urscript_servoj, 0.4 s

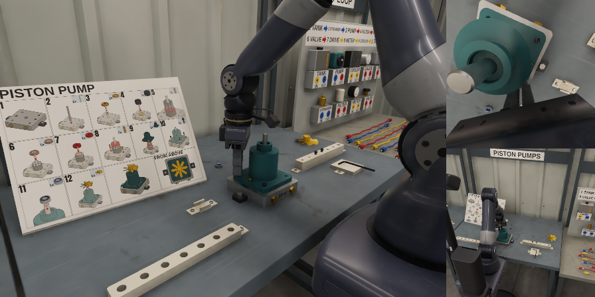R joints -8 34 101 0 45 -30, 451 53 55, 0 0 -100, -61 79 0, 8. Torso joints 524. Base. Camera -19 519 352, 70 -62 -34, -66 -75 1
servoj([-0.1348, 0.5922, 1.7646, -0.0028, 0.7885, -0.5200])
rq_move(235)
set_torso([0.524])
set_base([0.000, 0.000, 0.0000])

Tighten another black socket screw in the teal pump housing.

servoj([-0.1238, 0.5906, 1.7660, 0.0029, 0.7834, 0.1526])
rq_move(255)
set_base([0.000, 0.000, -0.0001])
